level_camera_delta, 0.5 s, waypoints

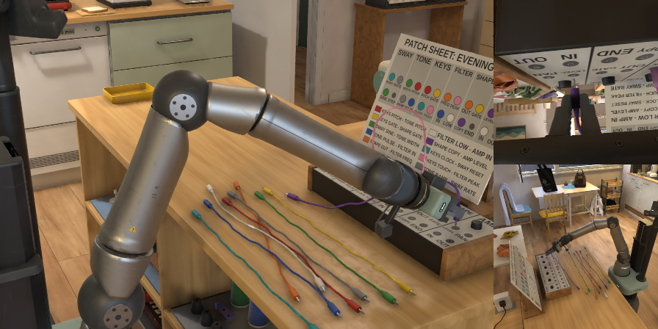R 399 576 1144, 76 50 41, -48 0 88, 11. Base. Camera 677, 0 39 92, 100 0 0

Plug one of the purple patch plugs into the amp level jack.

R501505500500500500490 B500500500
